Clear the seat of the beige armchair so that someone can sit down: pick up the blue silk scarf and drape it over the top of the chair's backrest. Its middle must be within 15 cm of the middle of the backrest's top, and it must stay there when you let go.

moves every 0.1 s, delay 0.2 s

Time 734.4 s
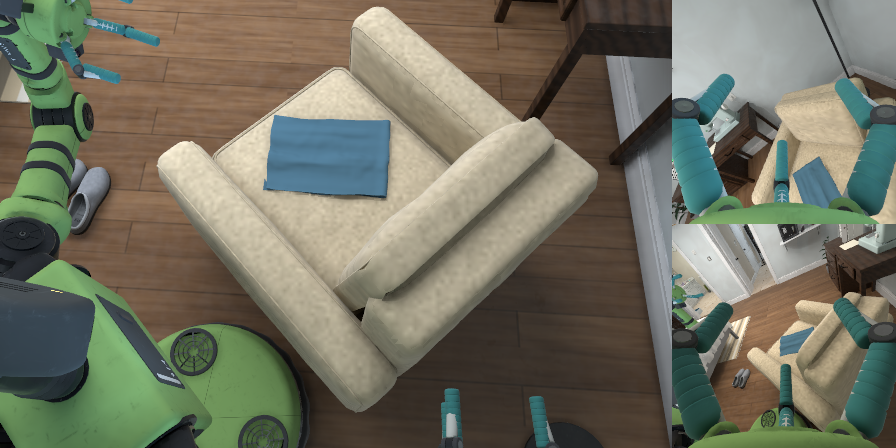C568 R537637256504507600599485497102e521701200 L437631368594507466465517408102e378697383

hold
L502507505500498502500
L506518512500495505500
L510533522499492509500
L514544530499489513496
L516552536499487515500
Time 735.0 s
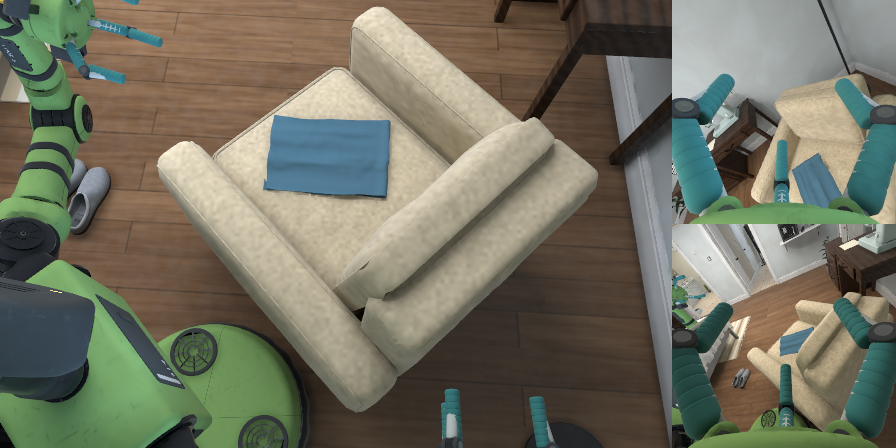C568 R537637256504507600599485497102e521701200 L438636372595511470469515406102e376699382

L517556538499486516500
L517558538499486517500e490516492
L517559538499486517497
L517560538499486517500
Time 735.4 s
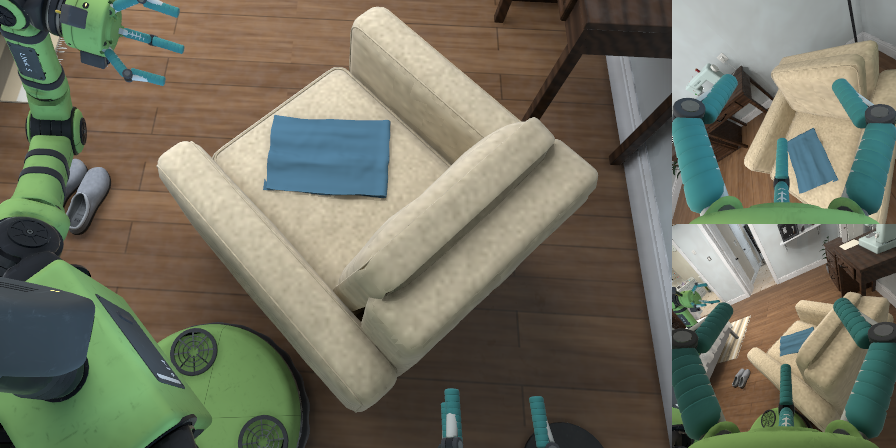C568 R537637256504507600599485497102e521701200 L444655384595528484481509402098e372705379

L516560537499486516500
L515561536499486516500
L515560536499487515500e497510495
L515561535499487515500e500510496
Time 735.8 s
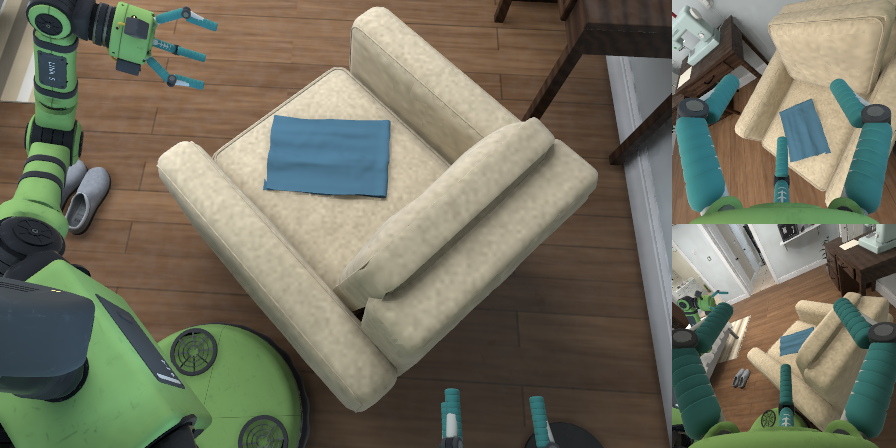C568 R537637256504507600599485497102e521701200 L450675397589546499495506400095e369709377

L515561534499487515496e502510496
L514563532500487515500e505508497
L513563531500488514496e507509497
L512563530499488514500e510510497
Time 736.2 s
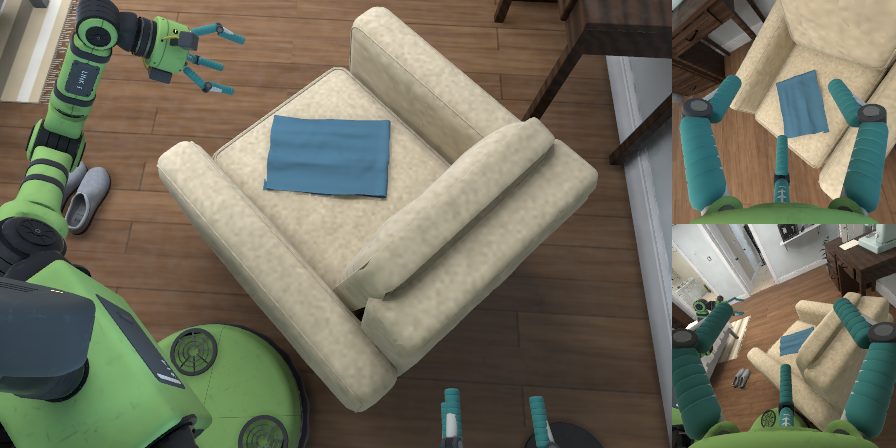C568 R537637256504507600599485497102e521701200 L455696408578561511509506401091e370712376

L512563529499488513500
L512564528499488513500
L512565526500488513496
L511565526500488513500
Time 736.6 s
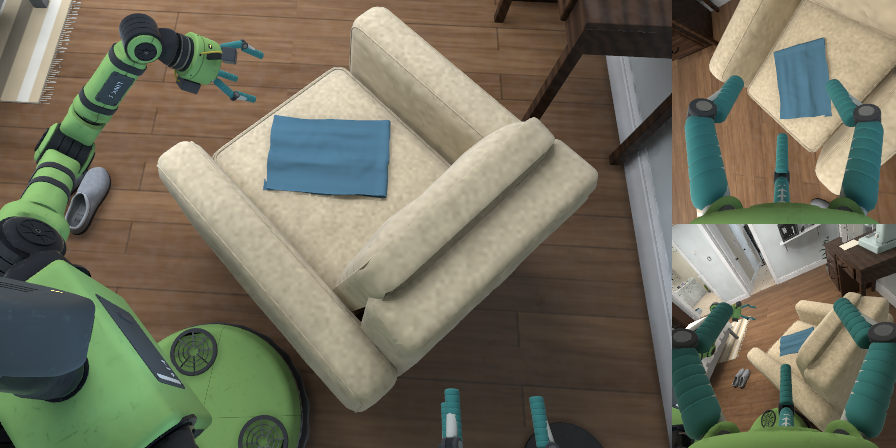C568 R537637256504507600599485497102e521701200 L460721420564574521523508403085e374715375

L510565525500489513500
L510565524500489512500e528512495
L510566523499489512496e531512494
L510566522500489511500e535510495
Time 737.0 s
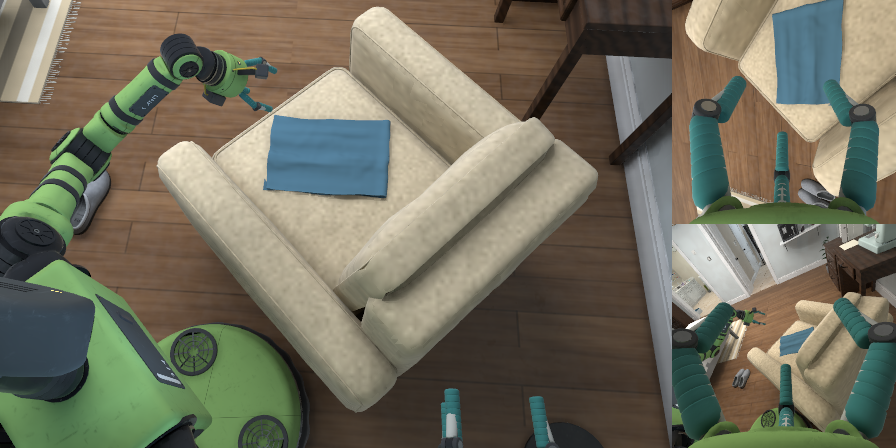C568 R537637256504507600599485497102e521701200 L463741427550582527533511406084e381718374

L510566522500489511500e537507495
L509564521500490511500e541503494
L509562519500491510497
L508555516500492509500
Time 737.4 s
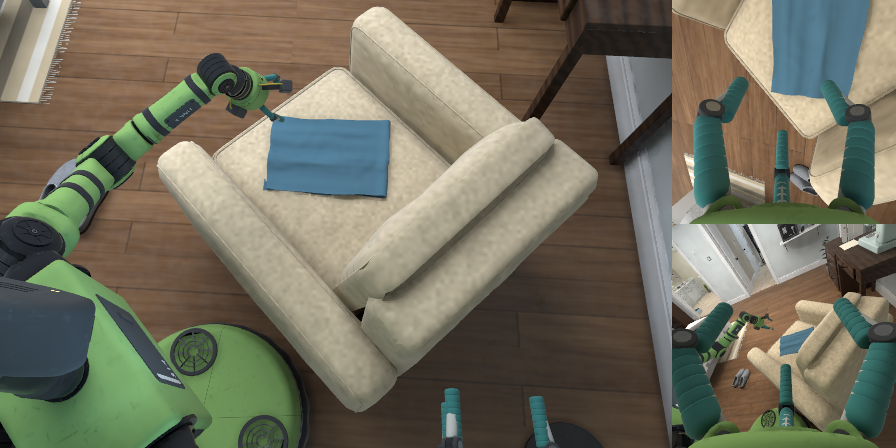C568 R537637256504507600599485497102e521701200 L466764435535588532542516411080e393721372

L508547514500493507500e542485499
L506531510500495505500e533484501
L503516507
hold
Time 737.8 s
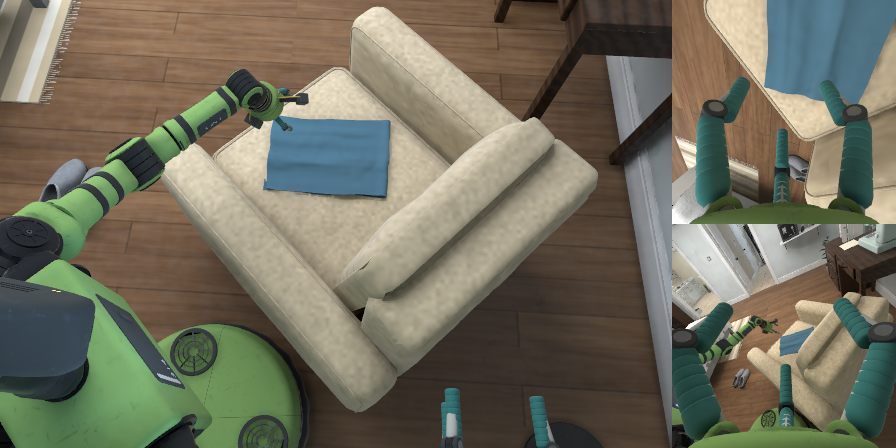C568 R537637256504507600599485497102e521701200 L468782440522591534548520414077e408718370

hold
hold
hold
hold
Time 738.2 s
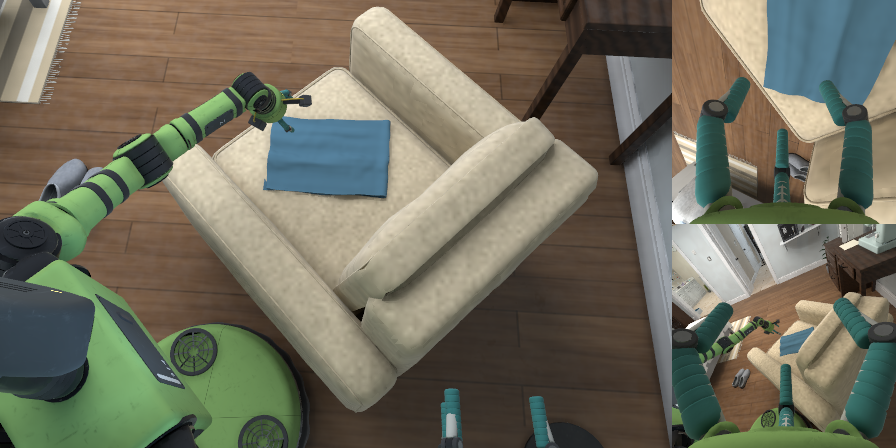C568 R537637256504507600599485497102e521701200 L469783440522591534548520415077e410716370

hold
R500504500e500504500 L500503500e500503500
R500510500e500510500 L500509500e500509500
R500518500e500518500 L500517500e500517500
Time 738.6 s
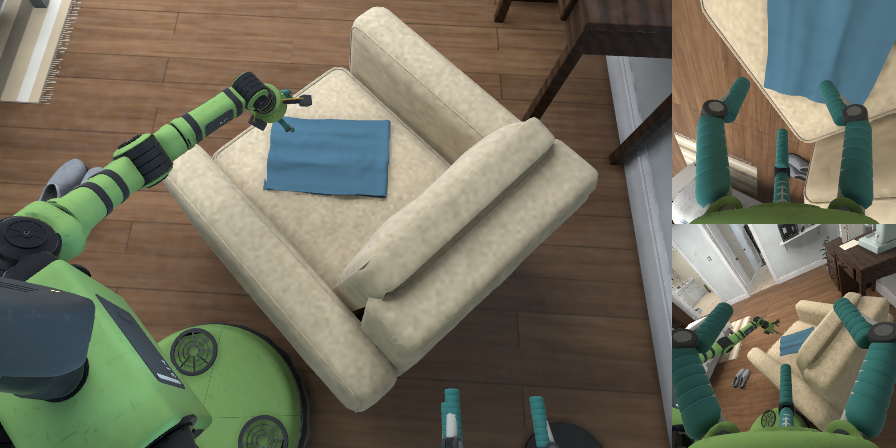C568 R537637256504507600599485497102e521701200 L469783440522591534548520415077e410717370

R500524500e500524501 L501525500e501523500
R500530500e499530501 L500531500e503526499
R500531500e499531502 L500532500e503526499
R500530500e499529501 L500529500e502526499
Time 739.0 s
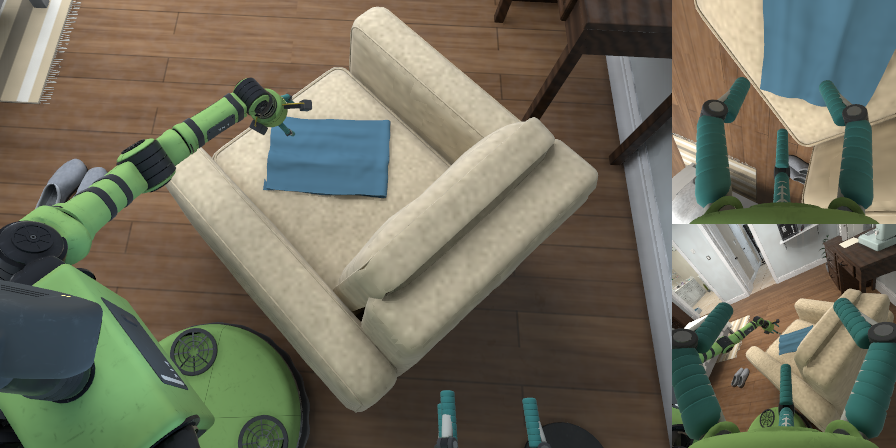C568 R537644256504507600599485497102e521709201 L469790440522591534548520415077e410723370

R500527500e500527500 L500526500e501525500
R500525500e500524499 L501524500e500525500
R500524500e500524500 L500525500e500525500
R500524500e501523500 L500524500e500525500
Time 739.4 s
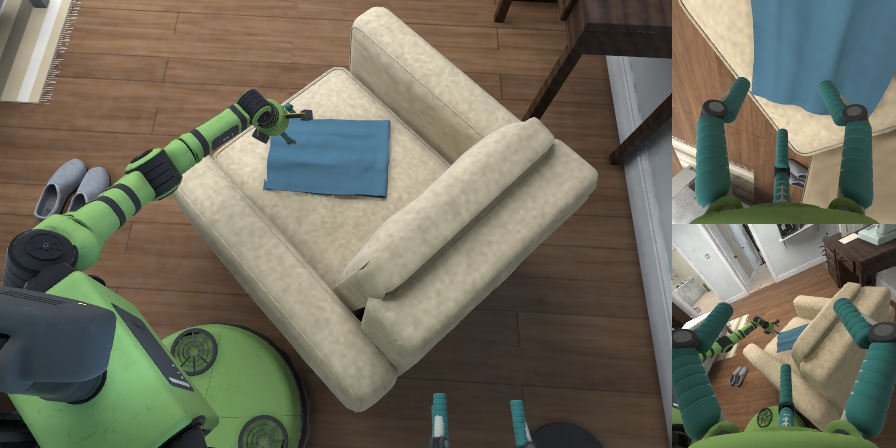C568 R537655256504507600599485497102e521719201 L469801440522591534548520415077e410732370

R500524500e500524500 L500524500e500525500
R500525500e500525500 L500525500e500525500
R500525500e500525499 L500525500e500525500
R500524500e500524499 L500524500e499525501
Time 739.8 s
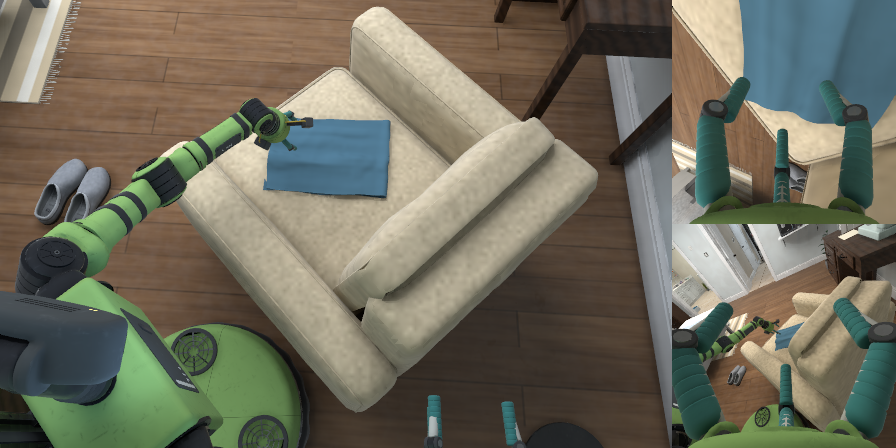C568 R537664256504507600599485497102e521727201 L469810440522591534548520415077e410741370

R500525500e500524500 L501524500e500525500
R500524500e500524500 L500524500e500525500
R500524500e500524500 L500524500e500525500
R500521500e501521499 L500521500e498525501
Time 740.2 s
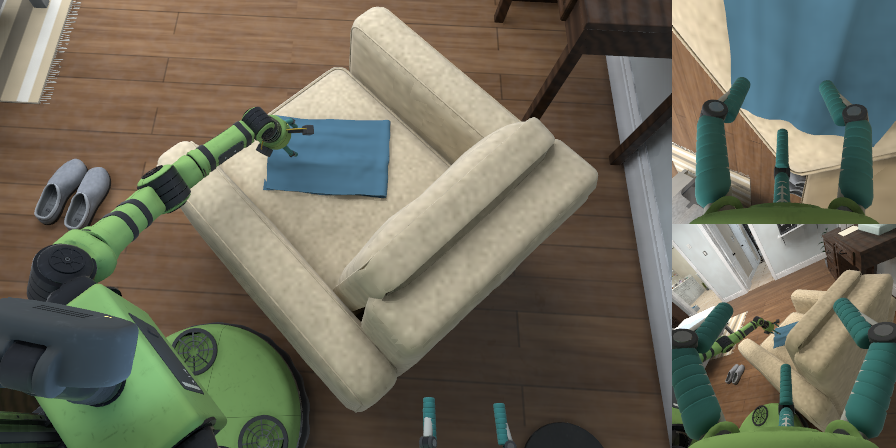C568 R537671256504507600599485497102e521736201 L469817440522591534548520415077e410749370

R500516500e502516498 L500516500e496522502
hold
hold
hold
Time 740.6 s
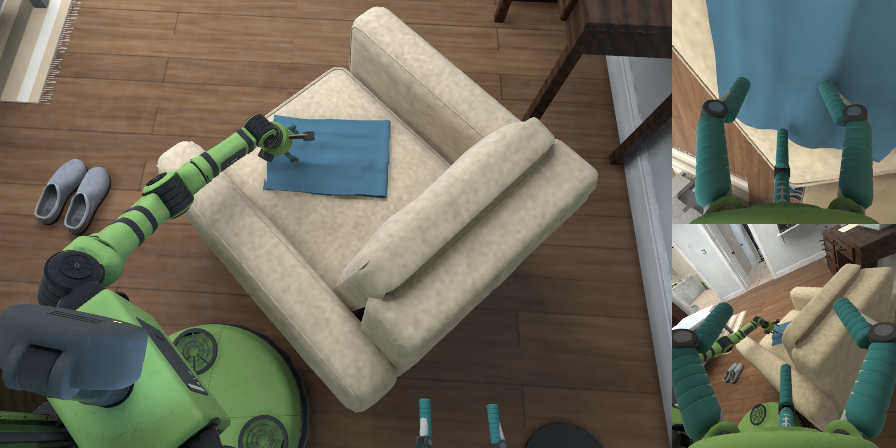C568 R537677256504507600599485497102e521742200 L469823440522591534548520415077e409757370

hold
hold
hold
L500501500
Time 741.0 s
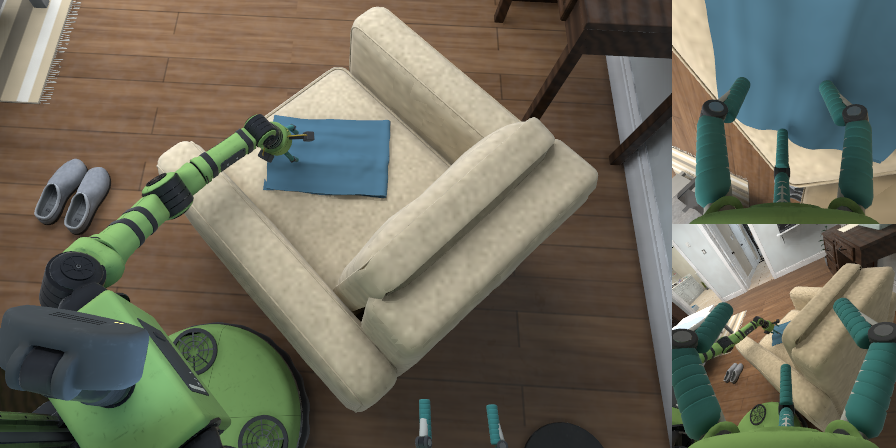C568 R537677256504507600599485497102e521742200 L469823440522591534548520415077e409757371

L500503500
L500505500
L500507500
L500507500
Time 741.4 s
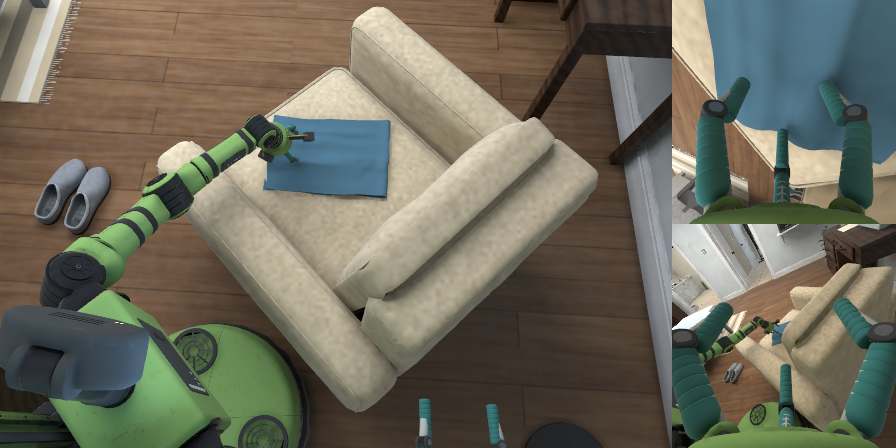C568 R537677256504507600599485497102e521742200 L469824440522591534548520415077e410757370

L500507500
L500507500
L500508500
L500508500
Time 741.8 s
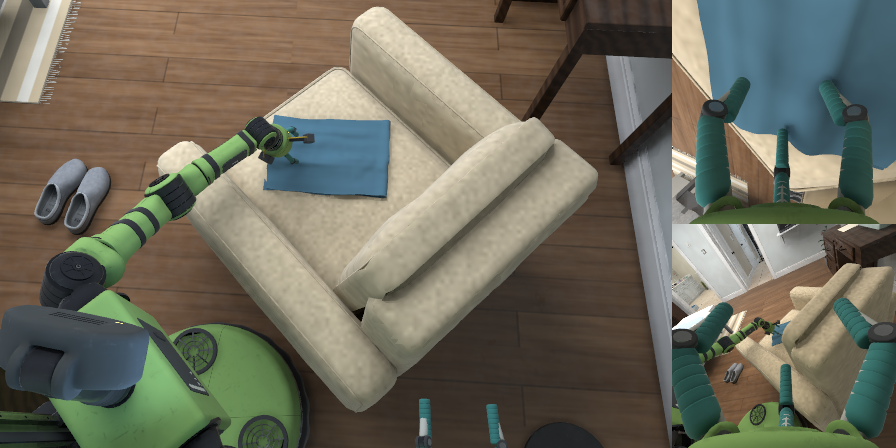C568 R537677256504507600599485497102e521742200 L469826440522591534548520415077e411757370

L500508500
L500508500
L500509499
L500500500
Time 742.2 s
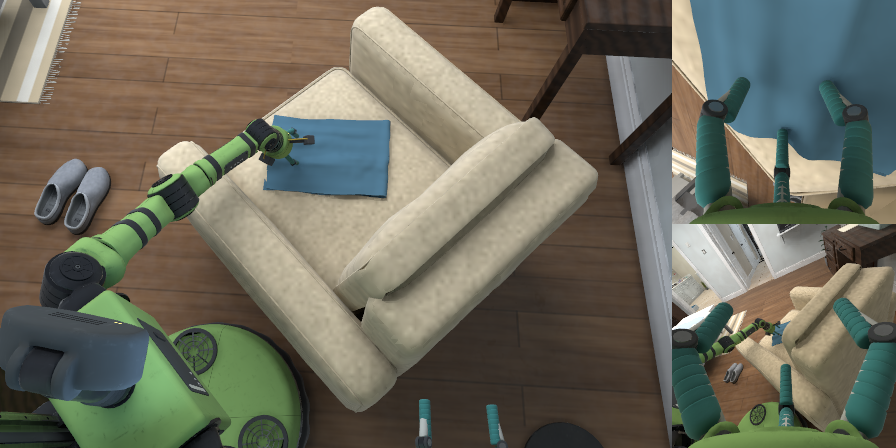C568 R537677256504507600599485497102e521742200 L469828440522591534548520415077e413756369

hold
hold
hold
hold
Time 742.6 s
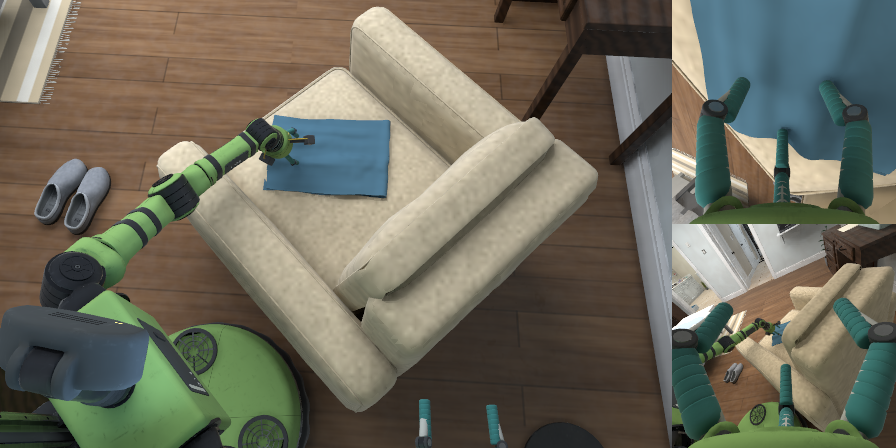C568 R537677256504507600599485497102e521742200 L469827440522591534548520415077e413756369

hold
L500502499500500500490
L500503499500500500490
L500503500500500500490
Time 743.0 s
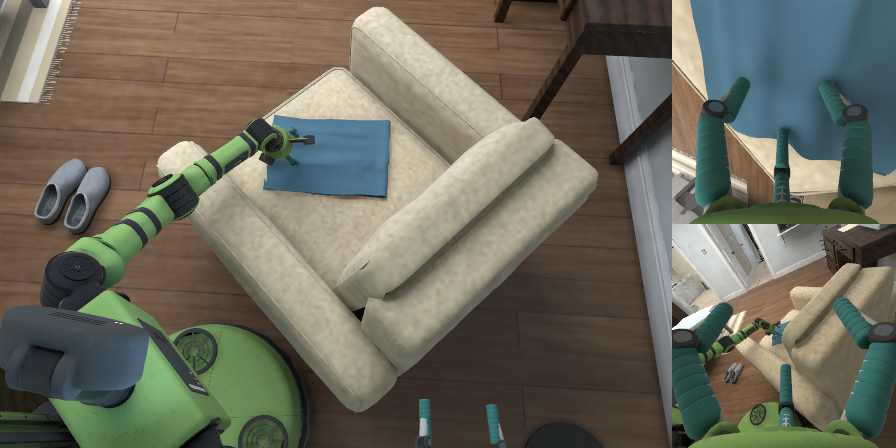C568 R537677256504507600599485497102e521742200 L469827440522591534548520415073e413756369

L499504500500500500490
L499504500500500500490
L500504500500500500490
L500504500500500500490
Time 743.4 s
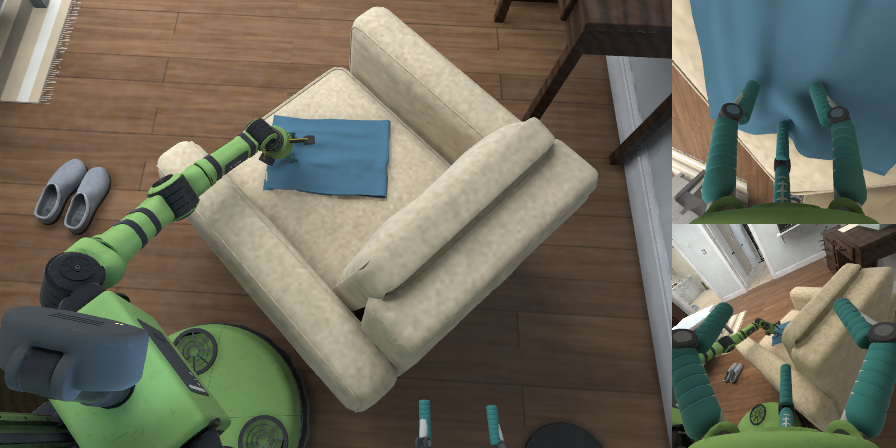C568 R537677256504507600599485497102e521742200 L469827440522591534548520415058e413756369

L500504500500500500490
L500503500500500500490
L499503500500500500490
L499503500500500500490
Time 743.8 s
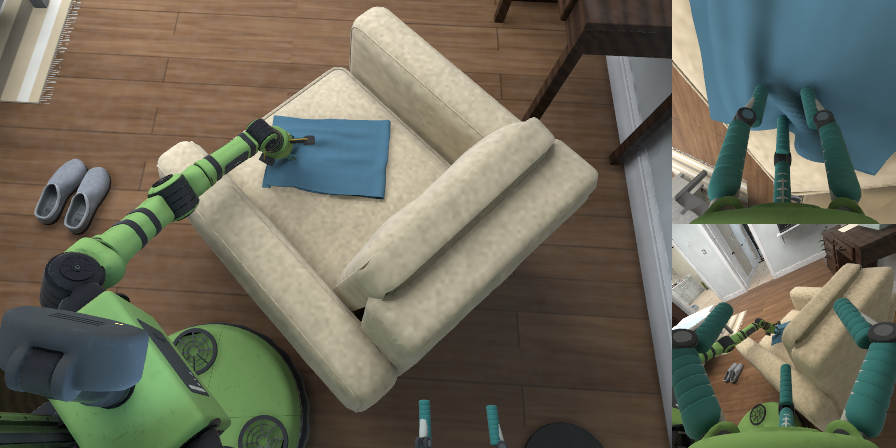C568 R537677256504507600599485497102e521742200 L469828440522591534548520415039e413756369

L499503501500500500490
L499502501500500500490
L500502501500500500490
L500501500500500500490
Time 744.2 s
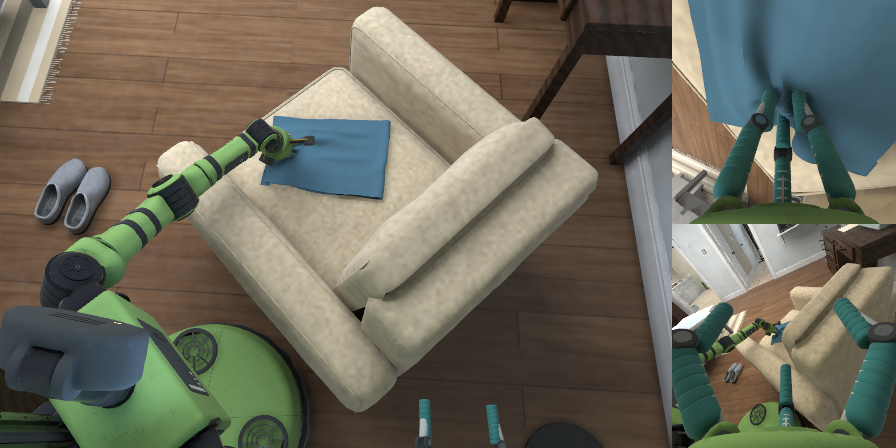C568 R537677256504507600599485497102e521742200 L469828440522591534548520415019e413756369

L500501500500500500494
L500501500500500500494
L500501500500500500494
L500501500500500500494
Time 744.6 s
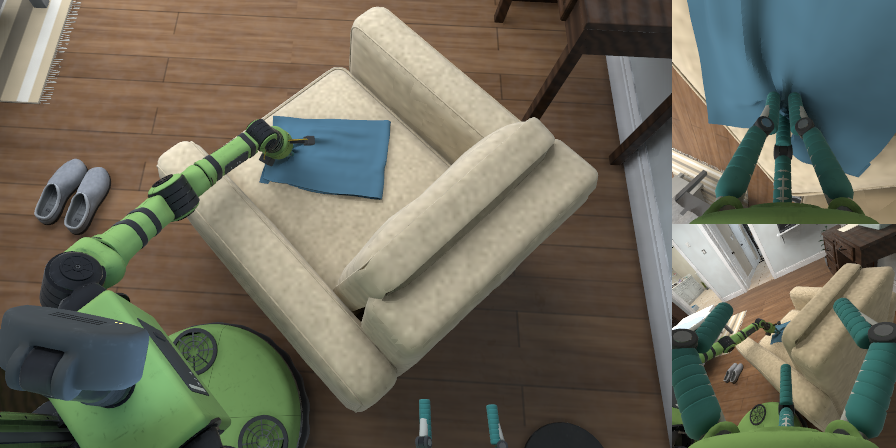C568 R537677256504507600599485497102e521742200 L469828440522591534548520415011e413756369

L500501500500500500495
hold
L500500500
L501493499
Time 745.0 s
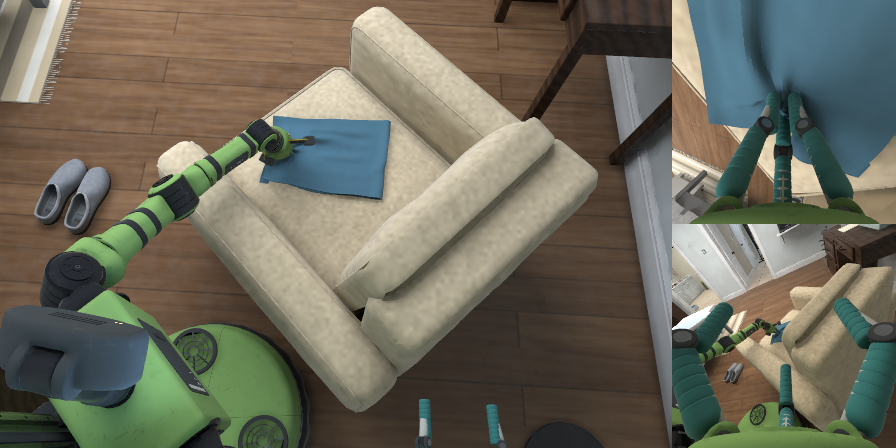C568 R537677256504507600599485497102e521742200 L469828440522591534548520415011e413756369

L501483498
L503469497
L505457496500501500500
L507446494
